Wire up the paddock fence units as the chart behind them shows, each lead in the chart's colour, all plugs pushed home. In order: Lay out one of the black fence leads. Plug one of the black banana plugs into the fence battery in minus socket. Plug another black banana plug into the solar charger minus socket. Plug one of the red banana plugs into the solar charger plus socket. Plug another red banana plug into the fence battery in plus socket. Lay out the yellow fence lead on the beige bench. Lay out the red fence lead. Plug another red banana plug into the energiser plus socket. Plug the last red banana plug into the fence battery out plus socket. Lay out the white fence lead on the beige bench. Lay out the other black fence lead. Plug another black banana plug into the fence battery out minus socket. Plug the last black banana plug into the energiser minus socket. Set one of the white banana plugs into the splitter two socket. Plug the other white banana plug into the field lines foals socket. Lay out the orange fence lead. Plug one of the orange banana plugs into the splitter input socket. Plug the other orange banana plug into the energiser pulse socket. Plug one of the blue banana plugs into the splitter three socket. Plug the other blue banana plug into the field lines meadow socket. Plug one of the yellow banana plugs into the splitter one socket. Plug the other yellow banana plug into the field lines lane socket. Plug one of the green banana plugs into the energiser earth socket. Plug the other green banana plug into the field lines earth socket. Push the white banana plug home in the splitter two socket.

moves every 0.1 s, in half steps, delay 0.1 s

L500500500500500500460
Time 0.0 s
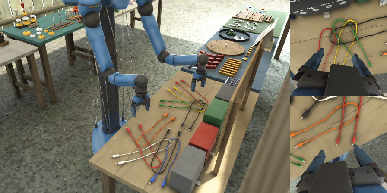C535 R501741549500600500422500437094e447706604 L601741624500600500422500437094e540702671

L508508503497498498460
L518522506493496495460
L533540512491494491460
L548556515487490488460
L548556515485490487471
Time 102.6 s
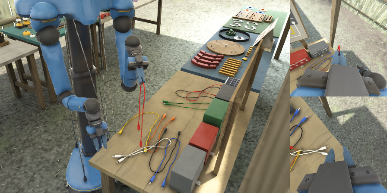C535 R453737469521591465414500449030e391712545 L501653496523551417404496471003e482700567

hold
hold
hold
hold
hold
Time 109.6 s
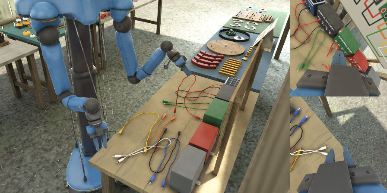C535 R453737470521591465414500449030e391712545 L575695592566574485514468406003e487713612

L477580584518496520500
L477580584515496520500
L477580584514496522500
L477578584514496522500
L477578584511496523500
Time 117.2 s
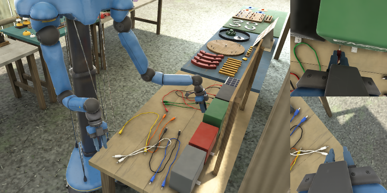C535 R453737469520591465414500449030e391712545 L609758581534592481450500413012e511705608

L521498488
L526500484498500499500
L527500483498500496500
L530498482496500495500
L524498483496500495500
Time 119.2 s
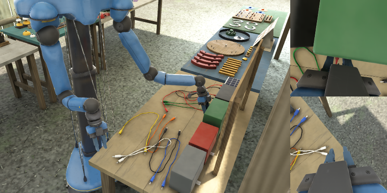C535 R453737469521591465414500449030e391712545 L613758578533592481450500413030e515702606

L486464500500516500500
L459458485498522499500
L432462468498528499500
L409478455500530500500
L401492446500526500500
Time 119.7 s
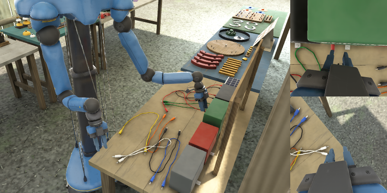C535 R453737470520591465414500449030e391712545 L604750575530592475437500422030e509706607

L397502441500526500500
L397504441500526500500
L399506442500526500500
L398506444500526500500
L396508443499524502500
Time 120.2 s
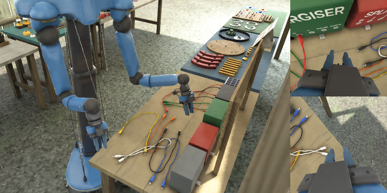C535 R453737469520591465414500449030e391712545 L577749560524592469420501440030e490712608

L396510443497524500500
L398510444497526500500
L399512445500526500500
L400512443500526500500
L402512445499524502500
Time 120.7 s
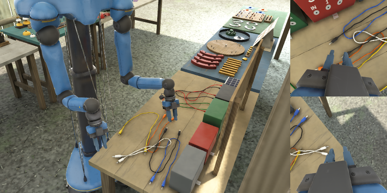C535 R453737469520591465414500449030e391712545 L549752545517592464408501461030e475715612

L415510454499520502500
L434510465497516500500
L464504479497510500500
hold
L500500500
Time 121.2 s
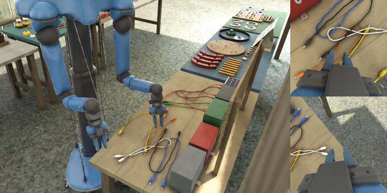C535 R453737469521591465414500449030e391712545 L529755534510591461403501476030e470715615

hold
hold
B497503500
B492509500
B486515500
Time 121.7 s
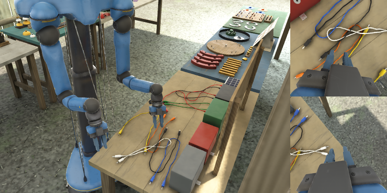C535 R453737470521591465414500449030e391712546 L529755534510591461403500477030e470715616

B481520500
B476525500
L501498506500500500500 B472530499
B469533499
B467535500
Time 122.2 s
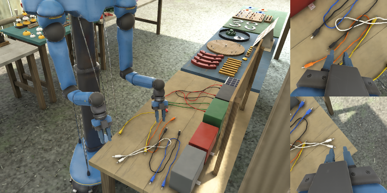C535 R458737485521591465414500449030e396712561 L533755550510591461403501477030e475715631

B466535500
B466536499
B467535499
B469533500
B471530500
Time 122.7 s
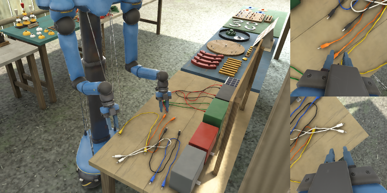C535 R465737514520591465414500449030e404712592 L541755578510591461403500477030e484715662

B475526500
B479522500
B484517500
B490511499
B496504500
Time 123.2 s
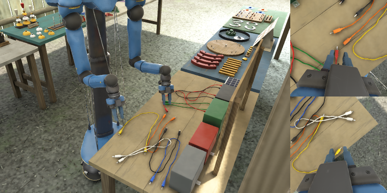C535 R470737530520591465414500449030e408712605 L546755594510591461403500477030e487715675

hold
hold
hold
hold
hold
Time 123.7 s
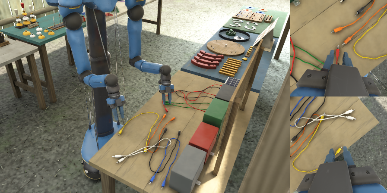C535 R470738530520591465414500449030e408712607 L546755594510592461403501477030e488715676

hold
hold
hold
hold
L500518497500494500500
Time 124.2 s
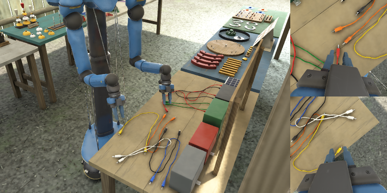C535 R470737531520591465414500449030e408712607 L546755595510591461403501477030e488715676

L500538497500488500500
L498550499500486500500
L500552497500488500500
L500544497499492502500
L501534498498496499470
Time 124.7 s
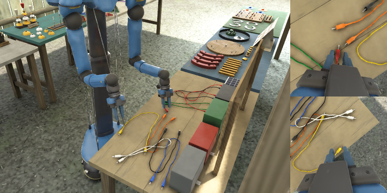C535 R470737531520591465414500449030e408712607 L546766594513592462405500467030e487715677

L500518500
hold
L502502501
hold
hold
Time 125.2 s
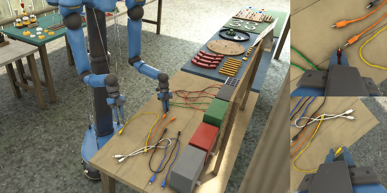C535 R470737531520591465414500449030e408712607 L546769594514591462406500467013e487715678

hold
hold
L502480501500496500500
L504456501500492500500
L515434503502486501500
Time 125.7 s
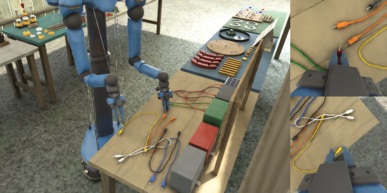C535 R470737531520591465414500449030e408712607 L546766594515591462407500464012e486715678

L531424508502480501500
L563440518500476500500
L592464526500476500500
L608484531502476501500
L614494533503474500500
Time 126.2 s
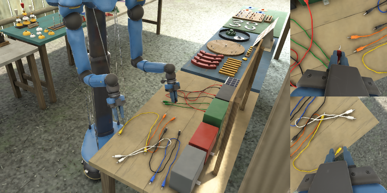C535 R470737531521591465414500449030e408712607 L565751599522592466417499445012e494714671

L614498533501474498500
L612498533501476498500
L612498533501476498500
L613496534501476498500
L614496533500476500500
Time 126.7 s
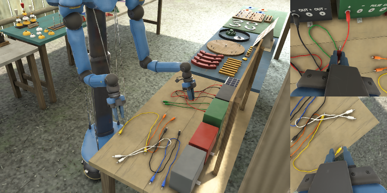C535 R470737531520591465414500449030e408712607 L594751608528592472430500429012e507712665

L611500530500474500500
L601510521501476498500
L585522509501478498500
L560528496500484500500
L538530488500488500500
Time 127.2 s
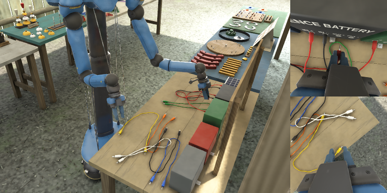C535 R470737531520591465414500449030e408712607 L621754613533592479447500415012e527704659

L517518490
hold
hold
L498500499
hold
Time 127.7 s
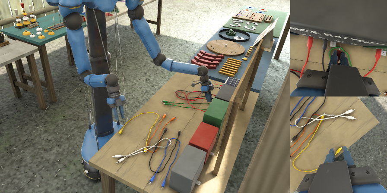C535 R470737531520591465414500449030e408712607 L624758612534592481450500413012e532701657

hold
hold
L503502500
L506504499
L508502499
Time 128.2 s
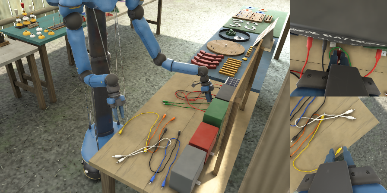C535 R470737531520591465414500449030e408712607 L625758611534592481450500413012e532700656

L508500496
L513498492
L518498488
L521498488
L526500484498500499500
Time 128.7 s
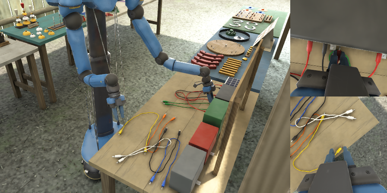C535 R470737531521591465414500449030e408712607 L628758610534592481451500413012e535698655

L528500481498500496500
L531498481496500492500
L528496481
L519496487
L509496494500500497500
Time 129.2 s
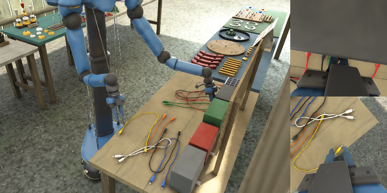C535 R470737531521591465414500449030e408712607 L630759609534592481451500413012e539694653

L497496500500500500500
L493496500
L493496500
hold
hold
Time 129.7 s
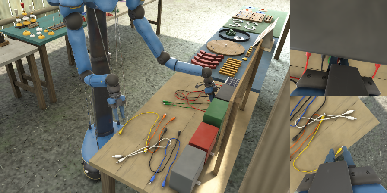C535 R471737531520591465414500449030e409712607 L630759609534592482451501413012e538696653

L496496499499502502518
hold
hold
hold
hold
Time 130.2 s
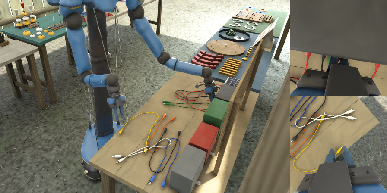C535 R470737531520591465414500449030e408712607 L630758609534592481451500413016e538695653

hold
R496500502 L497498500
R481500509 L493482503502496501500
R459500520 L486462500502492504500
R430500533 L463454483504490505500
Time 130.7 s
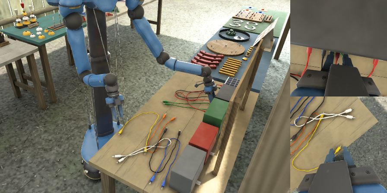C535 R466737533520591465414500449030e405713610 L628754608533593482453500412030e536697653

R408500542 L437458465504488508500
R399500545 L415472447503488507500
R403500543 L411482436504488505500
R424500534 L410492430503490507500
R448500524 L411496429503490507500
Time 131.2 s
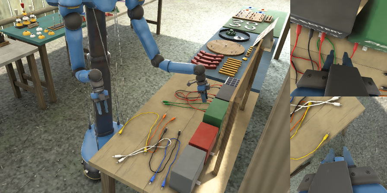C535 R443737543521591465414500449030e393715624 L609747596530595488462501407030e528700649

R475500511 L410500430503490507500
R493500503 L410498430503490507500
L408498429501490508500
L408500429501490508500
L410500430503490507500
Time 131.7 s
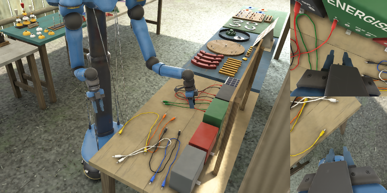C535 R438737546520591465414500449030e390715630 L584747577525597493471500404030e519702642

L410502430501490506500
L408502429500490507500
L410504433501490508500
L423502442501492506500
L439502454499494504500
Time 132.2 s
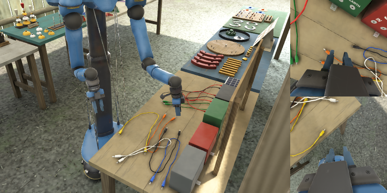C535 R438737546520591465414500449030e390715630 L559747558519598497481501402030e512699631

L467500474499496504500
L490500493
hold
hold
hold
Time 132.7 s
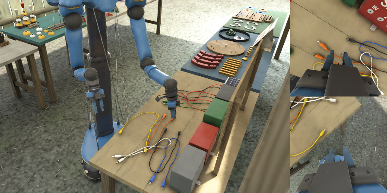C535 R438737546520591465414500449030e390715630 L553748553517598497483500401030e510697627

hold
B502499500
B507496500
B515492500
B522488500
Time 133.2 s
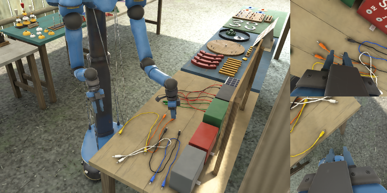C535 R438737544520591465414500449030e390715629 L553747552517598497483500401030e510697626

R500504493 B527485500
B530483500
B532482500
B530483500
B526485500
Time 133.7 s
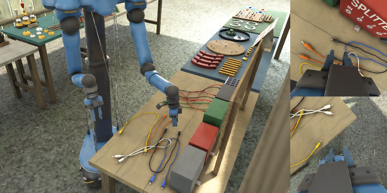C535 R439738523520591465414500449030e390715608 L554748531517598497483500401030e510697605

B520489500
B513493500
B506497500
hold
hold
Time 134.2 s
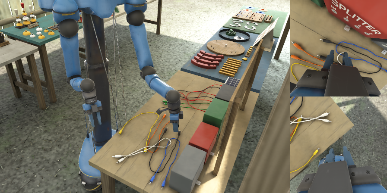C535 R439738516520592465414500449030e390715601 L554748523517598498483501401030e511697598

hold
hold
hold
L498520499500490500488
L496540502500480500500
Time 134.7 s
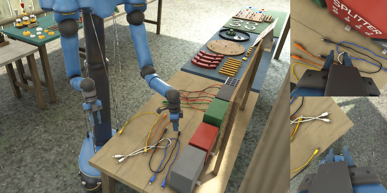C535 R439737516520591465414500449030e390715601 L554749524517598498486500401030e511697598

L495556504500472500500
L495564504500468500500
L495562504500474500500
L496554502498482499500
L497544500
